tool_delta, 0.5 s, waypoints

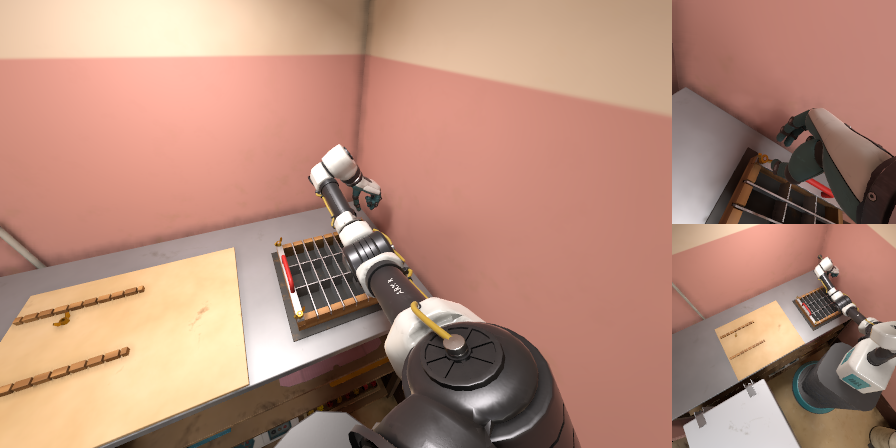R 110 484 686, 2 100 1, 93 -2 36, 29, tips 15 25 124, 24 69 126, 6 69 126, -10 40 66, -21 39 60. Base. Head -45 38. Camera 630, 1 64 77, 100 -2 0

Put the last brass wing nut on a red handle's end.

R500500500t500499500i500500500m500500500r500500500l500500500 B519524575
